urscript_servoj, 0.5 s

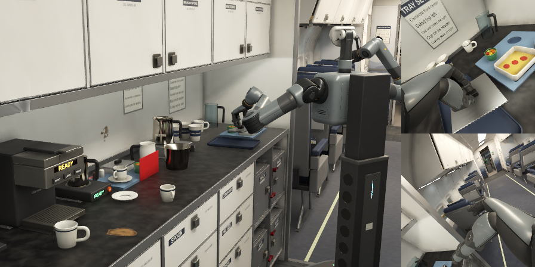R joints -8 71 74 143 -103 95 -66, 371 -298 463, 81 43 -40, 46 -89 -2, 96, tips 17 -13 122, 29 106 123, 6 107 125, -18 107 121. L joints 20 56 -28 123 27 -84 73, 565 248 101, 5 -11 -99, -92 -38 0, 7, tips 17 -34 123, 25 -58 125, 6 -58 125, -13 -42 57. Torso joints 729. Base. Camera -1721 1887 664, 84 -50 -21, -51 -86 0
servoj([-0.1464, 1.2344, 1.2942, 2.4992, -1.8046, 1.6625, -1.1553]) # right
rq_move(0) # right
set_thumb([0.017, -0.013, 0.122]) # right
set_index([0.029, 0.106, 0.123]) # right
set_middle([0.006, 0.107, 0.125]) # right
set_ring([-0.018, 0.107, 0.121]) # right
servoj([0.3463, 0.9799, -0.4952, 2.1554, 0.4771, -1.4628, 1.2790]) # left
rq_move(236) # left
set_thumb([0.017, -0.034, 0.123]) # left
set_index([0.025, -0.058, 0.125]) # left
set_middle([0.006, -0.058, 0.125]) # left
set_ring([-0.013, -0.042, 0.057]) # left
set_torso([0.729])
set_base([0.000, 0.000, 0.0000])

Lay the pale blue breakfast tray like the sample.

servoj([-0.1460, 1.2322, 1.2951, 2.4996, -1.8035, 1.6621, -1.1568]) # right
servoj([0.7073, 0.6518, -0.7291, 1.7796, 0.3390, -1.6080, 1.4511]) # left
rq_move(255) # left
set_thumb([0.022, -0.073, 0.103]) # left
set_index([0.023, -0.038, 0.116]) # left
set_middle([0.006, -0.037, 0.114]) # left
set_ring([-0.013, -0.041, 0.058]) # left
set_base([0.000, 0.000, 0.0002])
